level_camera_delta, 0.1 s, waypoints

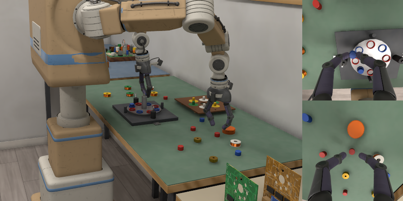R 256 494 1336, 9 99 11, 75 1 -66, 31, tips 0 -24 146, 0 24 147. L -7 473 1638, 12 99 6, 40 0 -92, 14, tips 0 16 145, 0 -15 146. Base. Camera 543, 1 30 96, 100 -3 0

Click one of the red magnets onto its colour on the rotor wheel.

R499511500500500499499t500502500i500498500 L503508492500500500486t500488495i500518492 B500501500
